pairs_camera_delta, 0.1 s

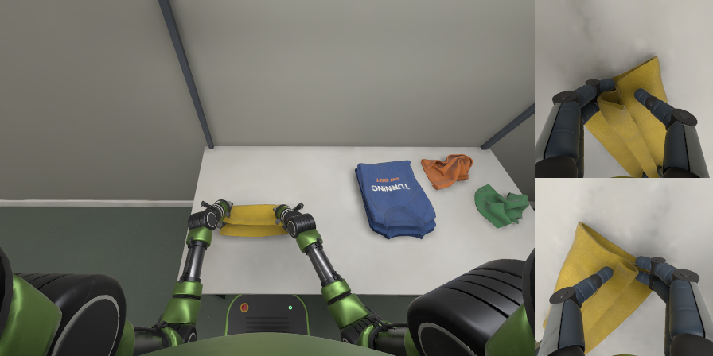R 69 189 957, 0 36 93, 62 73 -28, 30, tips 0 -24 143, 12 24 145, -12 23 145. L -185 172 968, -1 37 93, 47 -82 33, 26, tips 0 23 143, 12 -20 145, -12 -20 145. Base. Head 0 57. Camera 1740, 0 -54 -84

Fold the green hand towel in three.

R: position x=-1 y=-2 z=-1 rotation rx=-4.9 ry=+0.8 rz=+1.3 grip=-2 thumb thumb_x=+0 thumb_y=+0 thumb_z=+2 index index_x=+0 index_y=-1 index_z=+0 middle middle_x=+0 middle_y=-1 middle_z=+1 | L: position x=+1 y=-2 z=+0 rotation rx=-5.0 ry=-0.2 rz=-0.5 grip=-1 thumb thumb_x=+0 thumb_y=+1 thumb_z=+1 index index_x=+0 index_y=+1 index_z=+1 middle middle_x=+0 middle_y=+1 middle_z=+1
